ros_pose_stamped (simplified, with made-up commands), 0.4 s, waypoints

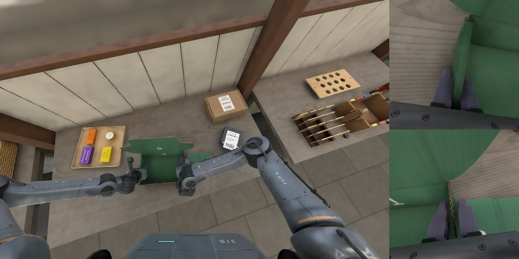R 337 58 59, 74 11 -67, 13 -99 -1, 20. L 284 303 28, 40 3 -92, 7 -100 0, 14. Base. Head 0 69. Camera 216 0 840, 36 0 -93, 0 -100 0
right_pose: {position: {x: 0.3367, y: 0.0581, z: 0.0587}, orientation: {x: -0.912, y: -0.060, z: -0.405, w: 0.031}}
right_gripper: {position: 0.0199}
left_pose: {position: {x: 0.2841, y: 0.3034, z: 0.0284}, orientation: {x: -0.978, y: -0.032, z: -0.204, w: 0.006}}
left_gripper: {position: 0.0139}
base: {forward: 0.0000, left: 0.0000, turn_left: 0.000}
head: {pan: -0.001, tilt: 1.200}

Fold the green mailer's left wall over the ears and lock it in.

right_pose: {position: {x: 0.3267, y: 0.0596, z: 0.0845}, orientation: {x: -0.929, y: -0.056, z: -0.363, w: 0.047}}
right_gripper: {position: 0.0197}
left_pose: {position: {x: 0.2849, y: 0.3034, z: 0.0283}, orientation: {x: -0.977, y: -0.027, z: -0.210, w: 0.005}}
left_gripper: {position: 0.0110}
